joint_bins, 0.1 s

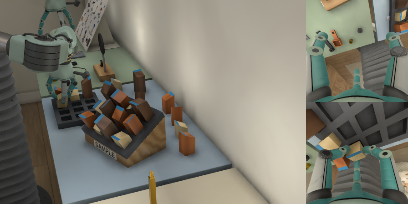R joints 75 61 -90 129 -122 92 19, 346 -238 63, -10 17 -98, -94 -34 4, 37, tips 0 -28 147, 21 12 146, -24 14 146. L joints 105 19 -92 103 -111 109 -41, 446 34 241, 0 0 -100, 0 -100 0, 142, tips 0 82 147, 71 -41 147, -71 -41 147. Torso joints 339. Base. Camera 5 -1627 681, 42 80 -43, 87 -48 -5

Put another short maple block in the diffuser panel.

129 127 127 132 121 130 133 39 128 128 128 128 128 128 128 128 128 128 128 128 128 128 128 128 255 128 128 128 128 128 128 128 128 128 128 128 128 128
